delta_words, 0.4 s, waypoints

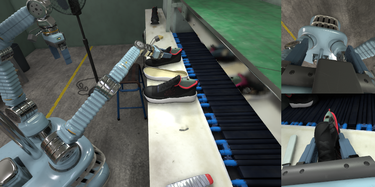R 149 455 919, 84 37 39, 39 7 -92, 50. L -404 328 670, 0 100 0, 80 0 -60, 94. Camera 524, -4 65 76, 100 6 0

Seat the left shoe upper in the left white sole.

R left 19 up 61 near 4 tipaway 0 close 10 L left 1
